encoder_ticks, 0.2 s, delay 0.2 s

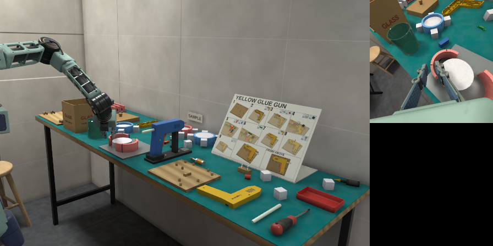R joints -34 82 -58 112 127 91 39, 559 61 60, 42 58 -70, 81 -59 0, 24. Torso joints 443. Base. Camera -171 -1268 520, 65 71 -26, 74 -67 2
1661,2983,1393,3324,3498,3082,2491,24,443,0,0,2048

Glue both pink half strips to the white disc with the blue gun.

1647,2947,1359,3377,3484,3086,2506,24,443,0,0,2048
